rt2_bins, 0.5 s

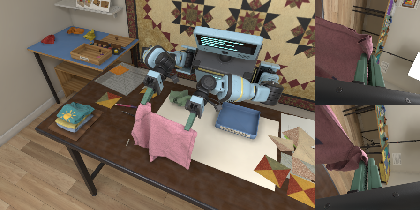R 744 -187 346, 92 0 -40, 40 3 92, 5. L 732 1 276, 90 -1 -43, 43 -2 90, 4. Base. Camera 1265 152 900, -65 -35 -68, -46 89 -1

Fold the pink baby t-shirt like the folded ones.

0 117 130 86 109 144 137 240 120 131 89 129 143 128 240 128 128 128
